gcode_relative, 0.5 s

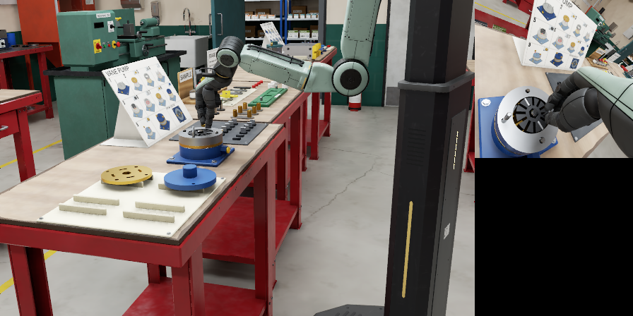R 540 140 115, 5 -2 -100, 90 -42 6, 0, tips 20 46 149, 31 66 150, 9 64 150, -13 52 68. Base. Camera -507 1352 490, 58 -76 -30, -80 -60 -2

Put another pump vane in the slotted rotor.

G91 G1 X-1.6 Y0.5 Z-9.5 A-0.3 B-1.0 C8.1 S0.0
